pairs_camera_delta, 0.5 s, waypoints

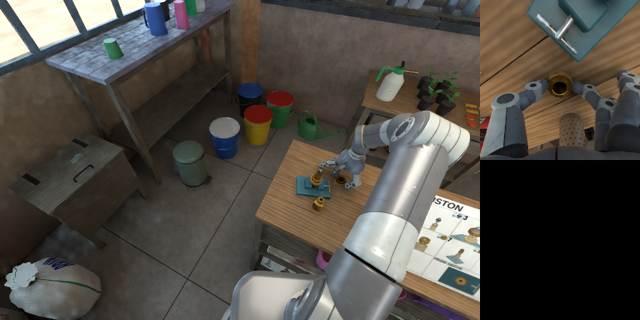R 474 91 1046, 0 64 77, -48 -67 56, 42, tips 0 -34 175, 30 108 169, 0 31 177, -30 109 169. Base. Head 4 50. Camera 1723, 0 -64 -77

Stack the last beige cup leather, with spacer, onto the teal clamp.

position x=-9 y=-37 z=-47 rotation rx=+0.1 ry=-5.9 rz=-7.0 grip=-15 thumb thumb_x=+0 thumb_y=+31 thumb_z=-12 index index_x=+0 index_y=-10 index_z=+6 middle middle_x=+0 middle_y=-45 middle_z=-20 ring ring_x=+0 ring_y=-10 ring_z=+5 | base forward=+0 left=+0 turn_left=+0.0
